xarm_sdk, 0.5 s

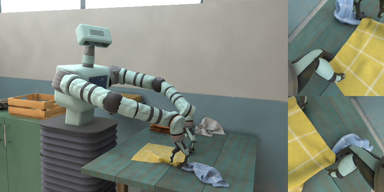R 609 -123 820, -43 -7 -90, 89 14 -43, 32, tips 13 17 104, 17 61 105, 3 61 105. L 592 79 822, -46 -5 -89, -87 20 44, 33, tips 13 -17 104, 18 -62 105, 3 -62 105. Base. Camera 919 -1264 1324, -38 91 -16, 92 39 3
right.set_servo_cartesian([608.8, -122.8, 819.9, -154.5, 0.0, 99.2])
right.set_gripper_position(333)
right.move_thumb(13.0, 16.7, 104.0)
right.move_index(17.4, 60.8, 104.6)
right.move_middle(3.4, 61.0, 105.1)
left.set_servo_cartesian([592.5, 79.3, 821.5, 153.5, -8.1, -99.1])
left.set_gripper_position(343)
left.move_thumb(12.8, -16.6, 104.3)
left.move_index(17.8, -61.8, 105.3)
left.move_middle(3.4, -61.7, 104.9)
base.move(0.0, 0.0, 0.0)

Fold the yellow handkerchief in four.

right.set_servo_cartesian([611.1, -123.5, 818.8, -156.9, 0.1, 98.7])
right.set_gripper_position(346)
right.move_thumb(12.9, 17.1, 103.9)
right.move_index(17.5, 63.6, 105.8)
right.move_middle(3.9, 61.8, 105.0)
left.set_servo_cartesian([595.1, 79.7, 820.8, 156.8, -7.0, -99.2])
left.set_gripper_position(346)
left.move_thumb(12.8, -16.0, 105.0)
left.move_index(17.7, -62.2, 105.4)
left.move_middle(3.2, -61.9, 105.7)
